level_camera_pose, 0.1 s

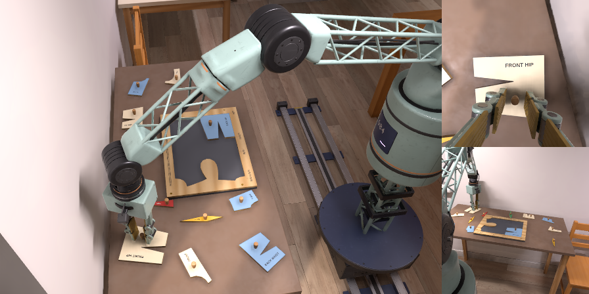R -241 1091 636, 0 100 0, -96 0 27, 36. Camera 1123, 0 74 68, 100 0 0
R440773409500600500404500527036

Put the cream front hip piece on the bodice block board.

R440773409500600500404500527026
